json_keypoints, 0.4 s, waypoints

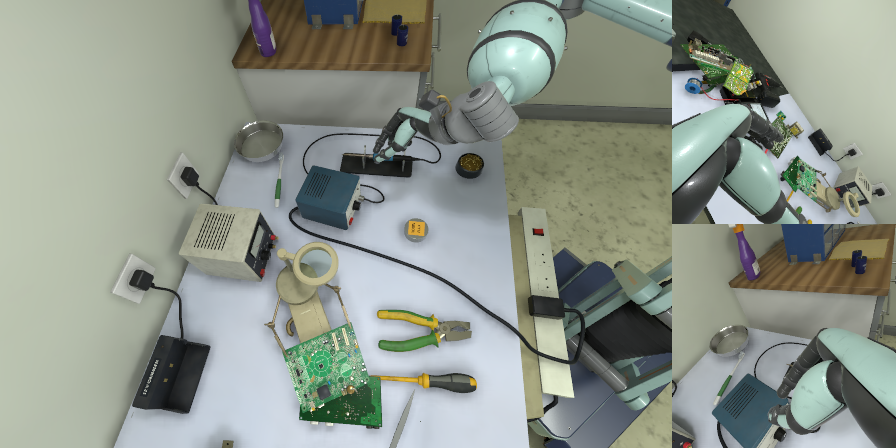R 444 -607 245, 64 -25 -73, -54 -82 -18, 4, tips 15 33 125, 16 60 125, 6 44 75, -10 41 66. L 544 54 363, 1 -96 -29, -96 -9 28, 96, tips 15 12 123, 21 -106 124, 4 -106 125, -13 -107 122. Camera 717 -281 734, -20 -44 -87, -81 58 -10
{"right": {"points": [367.4, -576.2, 332.1, 450.0, -597.1, 246.8, 437.3, -616.5, 242.5], "thumb": [15.2, 33.1, 124.8], "index": [15.6, 59.7, 125.3], "middle": [6.1, 43.7, 74.7], "ring": [-10.1, 40.6, 66.4]}, "left": {"points": [543.1, 169.1, 397.5, 488.3, 49.0, 379.2, 599.3, 59.3, 347.1], "thumb": [15.0, 11.9, 123.1], "index": [21.1, -105.6, 124.2], "middle": [4.0, -106.2, 125.3], "ring": [-12.6, -106.9, 121.5]}}

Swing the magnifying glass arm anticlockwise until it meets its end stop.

{"right": {"points": [488.2, -508.1, 286.1, 555.4, -497.5, 186.6, 552.0, -521.0, 184.6], "thumb": [15.3, 32.9, 124.9], "index": [16.1, 60.4, 125.8], "middle": [6.1, 43.5, 75.1], "ring": [-10.1, 40.6, 66.5]}, "left": {"points": [543.1, 169.4, 397.2, 488.3, 49.3, 379.0, 599.3, 59.5, 347.0]}}
